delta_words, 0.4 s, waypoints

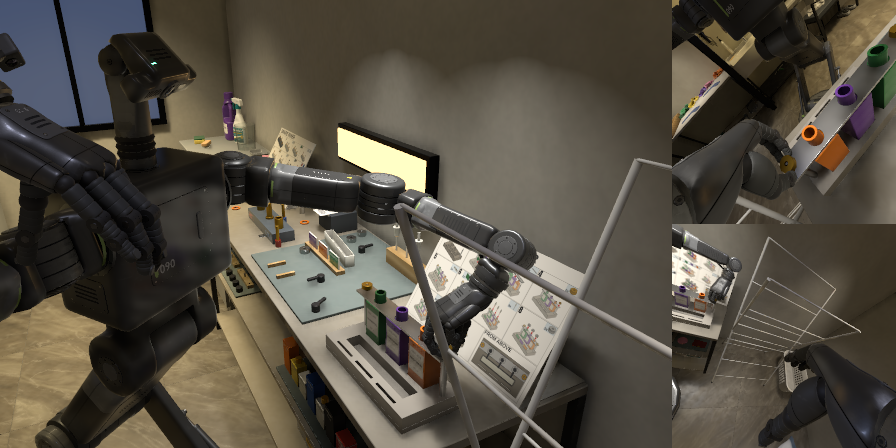R -227 188 412, 0 100 0, 100 0 -1, 96, tips 15 -12 123, 21 106 124, 4 106 125, -13 107 122, -28 104 102. L 198 581 805, -1 100 -1, 98 1 18, 18, tips 15 -30 124, 23 -65 125, 6 -63 125, -10 -43 56, -22 -42 51. Base. Camera 736, -1 37 93, 100 2 0

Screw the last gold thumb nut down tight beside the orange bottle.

R left 1t500500500 L right 0 tipaway 1 cw 13 open 4t500501500i500497500m500498500r500500500l500500500 B500500500
